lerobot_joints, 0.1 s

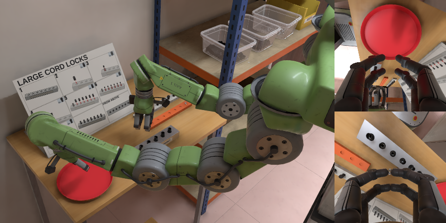R joints -26 27 33 53 120 148 29, 563 34 86, 0 -1 -100, -45 89 -1, 4, tips 18 -11 131, 18 9 130, -18 6 130, -18 -6 130. L joints 23 35 25 49 144 153 -73, 607 303 104, 3 -45 -89, 100 7 0, 21, tips 18 19 146, 18 -19 146, -18 -18 146, -18 19 147. Torso joints 676. Base. Camera -24 780 943, 42 -64 -64, -81 -58 4
{"right_j1.pos": -25.9, "right_j2.pos": 26.5, "right_j3.pos": 33.0, "right_j4.pos": 52.7, "right_j5.pos": 119.8, "right_j6.pos": 147.6, "right_j7.pos": 29.3, "right_grip.pos": 3, "right_thumb_x.pos": 18.4, "right_thumb_y.pos": -10.8, "right_thumb_z.pos": 130.6, "right_index_x.pos": 18.4, "right_index_y.pos": 9.4, "right_index_z.pos": 130.3, "right_middle_x.pos": -18.4, "right_middle_y.pos": 6.1, "right_middle_z.pos": 129.6, "right_ring_x.pos": -18.4, "right_ring_y.pos": -6.2, "right_ring_z.pos": 129.6, "left_j1.pos": 22.9, "left_j2.pos": 34.7, "left_j3.pos": 24.8, "left_j4.pos": 49.0, "left_j5.pos": 143.9, "left_j6.pos": 153.0, "left_j7.pos": -73.0, "left_grip.pos": 17, "left_thumb_x.pos": 18.3, "left_thumb_y.pos": 18.5, "left_thumb_z.pos": 146.1, "left_index_x.pos": 18.4, "left_index_y.pos": -18.9, "left_index_z.pos": 146.2, "left_middle_x.pos": -18.4, "left_middle_y.pos": -18.4, "left_middle_z.pos": 146.4, "left_ring_x.pos": -18.4, "left_ring_y.pos": 18.8, "left_ring_z.pos": 146.6, "t1.pos": 675.6, "forward.pos": 0.0, "left.pos": 0.0, "turn_left.pos": 0.0}

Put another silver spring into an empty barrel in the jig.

{"right_j1.pos": -31.0, "right_j2.pos": 33.6, "right_j3.pos": 25.7, "right_j4.pos": 51.2, "right_j5.pos": 123.7, "right_j6.pos": 143.0, "right_j7.pos": 38.2, "right_grip.pos": 0, "right_thumb_x.pos": 18.4, "right_thumb_y.pos": -8.1, "right_thumb_z.pos": 129.2, "right_index_x.pos": 18.4, "right_index_y.pos": 5.0, "right_index_z.pos": 128.4, "right_middle_x.pos": -18.4, "right_middle_y.pos": 2.9, "right_middle_z.pos": 127.8, "right_ring_x.pos": -18.4, "right_ring_y.pos": -2.9, "right_ring_z.pos": 127.8, "left_j1.pos": 22.9, "left_j2.pos": 34.7, "left_j3.pos": 24.8, "left_j4.pos": 49.0, "left_j5.pos": 143.9, "left_j6.pos": 153.0, "left_j7.pos": -73.0, "left_grip.pos": 17, "left_thumb_x.pos": 18.3, "left_thumb_y.pos": 19.1, "left_thumb_z.pos": 146.0, "left_index_x.pos": 18.4, "left_index_y.pos": -19.1, "left_index_z.pos": 146.3, "left_middle_x.pos": -18.4, "left_middle_y.pos": -18.2, "left_middle_z.pos": 146.7, "left_ring_x.pos": -18.4, "left_ring_y.pos": 18.9, "left_ring_z.pos": 146.6, "t1.pos": 675.6, "forward.pos": -0.1, "left.pos": -0.1, "turn_left.pos": 0.0}
